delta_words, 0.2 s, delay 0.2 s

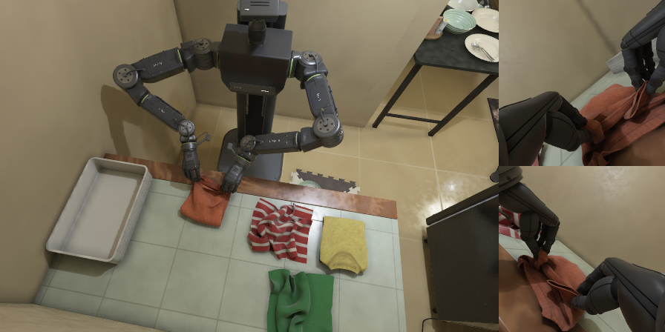R -182 1007 467, 17 86 -48, 5 -49 -87, 0, tips 12 33 105, 15 45 106, 3 43 106, -11 38 102, -24 40 92. L -77 1006 422, -33 86 -39, 36 49 79, 0, tips 13 -32 104, 18 -44 106, 4 -42 105, -10 -39 102, -24 -40 92. Base. Camera 1909, 2 89 46, 100 -2 0

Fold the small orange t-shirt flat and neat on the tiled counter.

R left 1 down 1 away 1 tipaway 0t503522490i501485494m501494496r500500500l500501500 L down 1 tipaway 0 open 1t506462476i497525487m500512493r500500500l500500500
